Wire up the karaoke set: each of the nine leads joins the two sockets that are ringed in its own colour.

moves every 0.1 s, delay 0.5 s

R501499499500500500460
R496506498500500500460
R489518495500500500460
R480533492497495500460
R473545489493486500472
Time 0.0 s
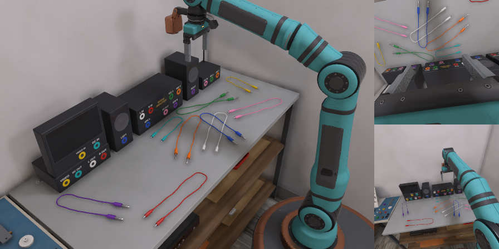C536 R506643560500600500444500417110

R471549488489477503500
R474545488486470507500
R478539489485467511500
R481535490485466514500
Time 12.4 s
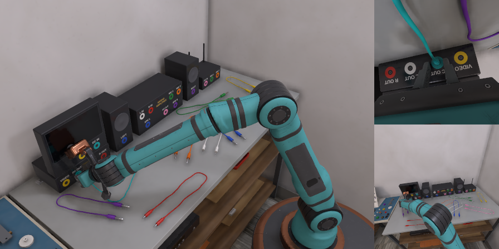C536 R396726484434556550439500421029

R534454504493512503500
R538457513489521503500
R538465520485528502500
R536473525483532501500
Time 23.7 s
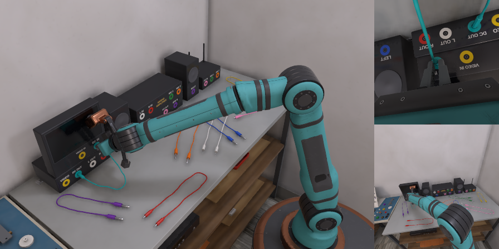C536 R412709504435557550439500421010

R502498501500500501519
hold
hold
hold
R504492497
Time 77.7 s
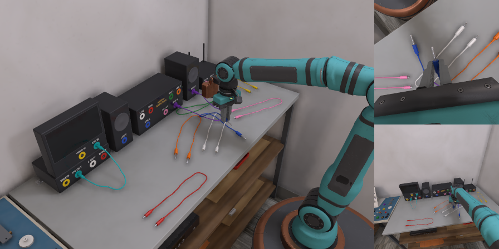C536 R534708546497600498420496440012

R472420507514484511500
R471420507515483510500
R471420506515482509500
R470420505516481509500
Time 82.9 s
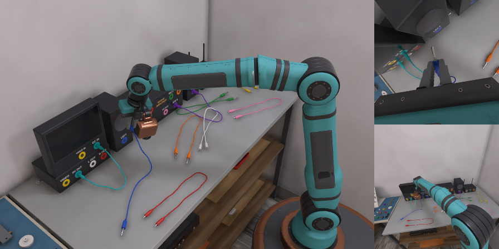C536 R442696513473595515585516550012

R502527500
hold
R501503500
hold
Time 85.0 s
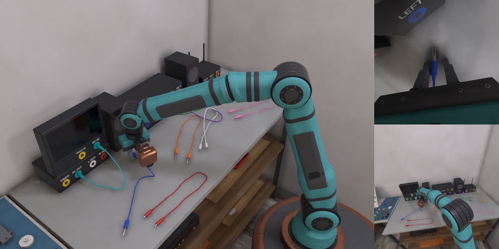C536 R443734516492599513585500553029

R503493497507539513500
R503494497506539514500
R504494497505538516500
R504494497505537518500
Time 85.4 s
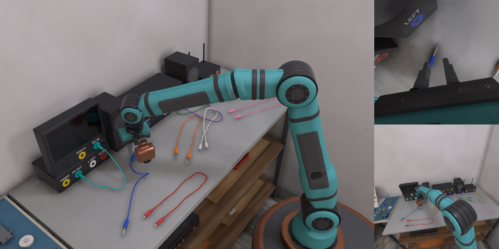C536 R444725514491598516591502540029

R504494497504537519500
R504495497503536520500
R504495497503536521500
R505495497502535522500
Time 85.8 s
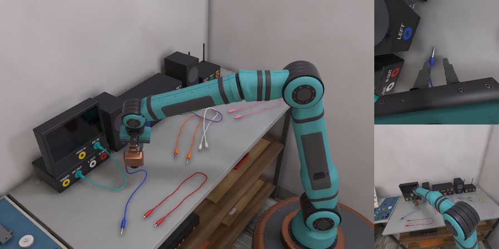C536 R444722513488595529599513498029

R505495497502534524500
R505495497501533525500
R505496497500532526500
R505495497499532527500
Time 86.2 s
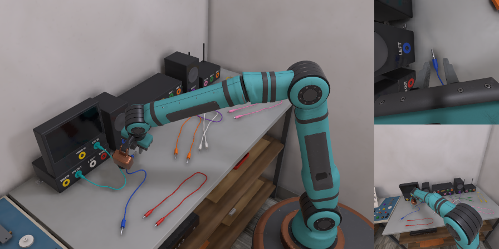C536 R445721512484590540585533460029

R505495497499531528500
R505494497498530529500
R505494497497529530500
R504493498496527531500
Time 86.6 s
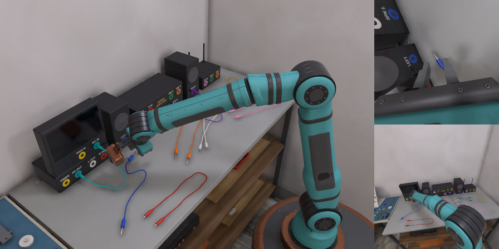C536 R446720511479584550553553433029

R503492498495526532500
R501492500494526532500
R499492502493525533500
R497493503492524533500
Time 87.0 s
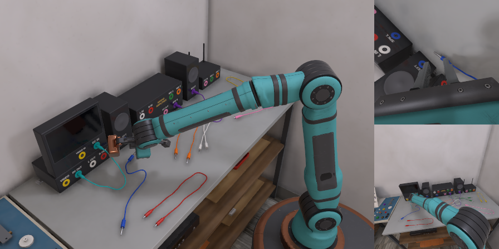C536 R448718510473577558508561422029

R497494504491523533500
R496496504491522532500
R495498505490520531500
R495504504492517526500
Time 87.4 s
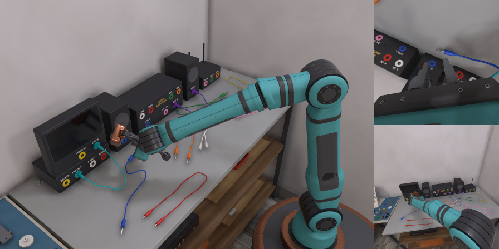C536 R448717510465569563463552423029

R497512504494512518500
R498515503496507511500
R499511502
hold
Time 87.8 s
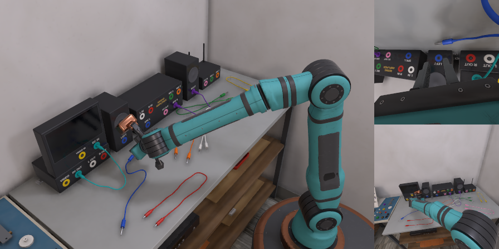C536 R447715511459561568429525434029

hold
hold
hold
R496501500500506500500
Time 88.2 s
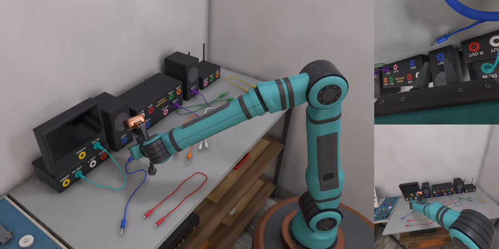C536 R445718512456556570416502445029

R491504500500512500500
R487507500500520500500
R486509500500525500500
R488510500500528499500
R490513500500528499500
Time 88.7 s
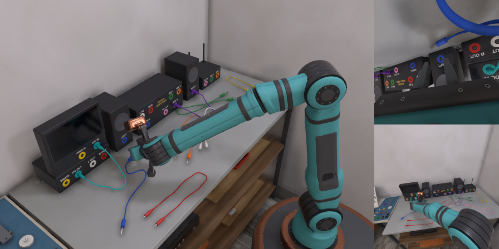C536 R445720512455556570416500446029

R493516500500524499500
R495519500501518500500
R497519500
R499517501
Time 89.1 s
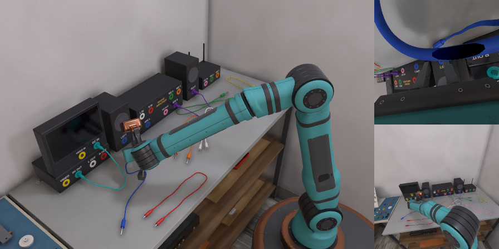C536 R441722512468556577407499462029

R500511501500502500500
hold
hold
hold
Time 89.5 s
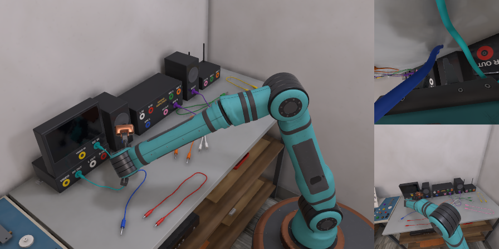C536 R438727512491556582401500489029

hold
R501499500500500500471
hold
hold
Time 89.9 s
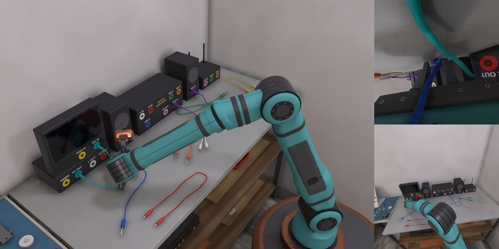C536 R438732512495556583400500494029

hold
hold
hold
hold
hold
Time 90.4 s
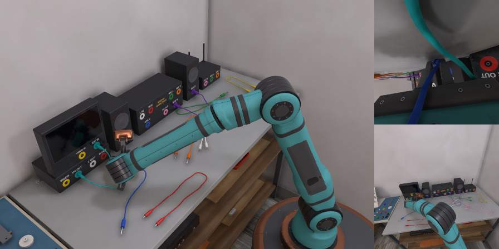C536 R437732512495556583400500494013

R502487496
R502475491500499500500
R503460486500492500500
R505452484500484500500
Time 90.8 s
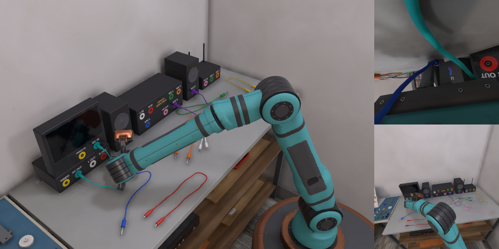C536 R437732512495556583400500494013

R508450486500475501500
R511454490499468501500
R518465500499464501500
R525476509499463500500
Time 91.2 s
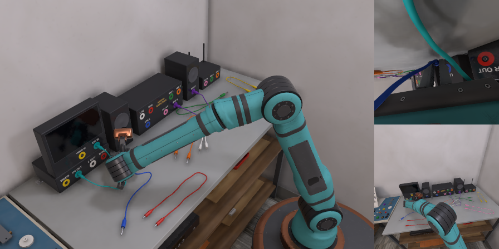C536 R437728511494556583400500493013

R528490518500463500500
R526501523500464501500
R517512528500469501500
R507518529499476500500
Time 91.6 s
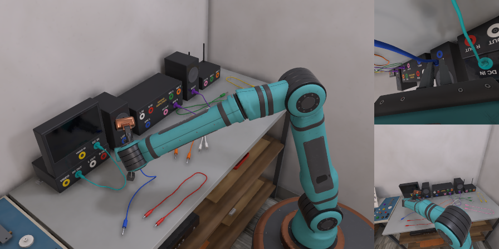C536 R440713506472556578406500466013

R496519526499485500500
R490517521
R491510513
hold
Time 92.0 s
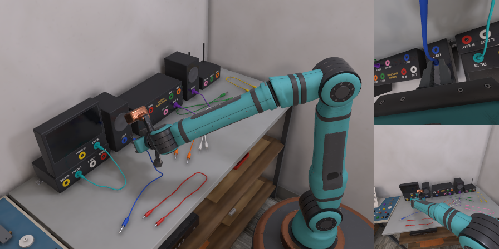C536 R448710512443556560427500431013

hold
R501499501
hold
hold
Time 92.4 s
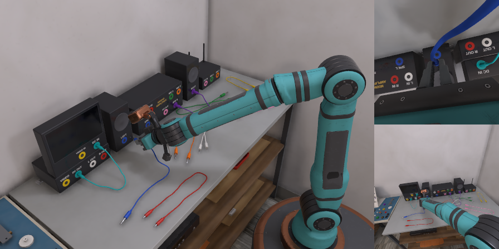C536 R446716520434557549440500420013

R500505501
R498512503
R496518504501500500500
R494520506
R493516507
R492510507
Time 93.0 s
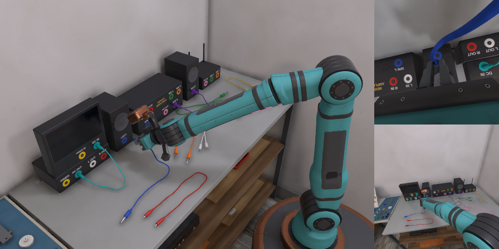C536 R445717521434556549440500420013

R492504507
R493501506
R494499506
R494498506
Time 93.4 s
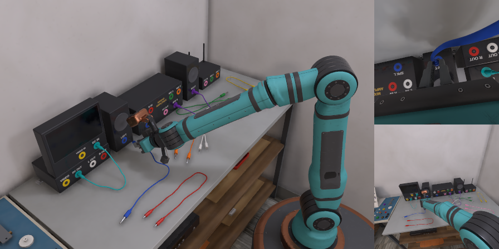C536 R444722522434556550440500420013

R493498507
R492498507
R490499509
R487499511
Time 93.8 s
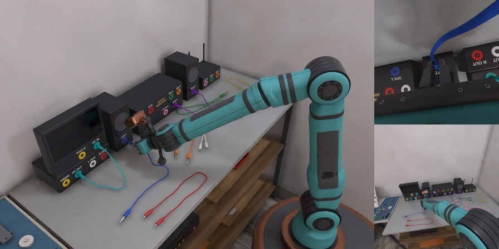C536 R441725524434556550440500420013

R485500512501500502500
R483500513
R484500512
R484498510
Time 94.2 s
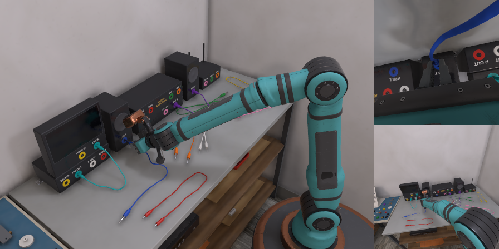C536 R440725525435557549440500420013

R486497509
R486497509
R485498510
R484499510
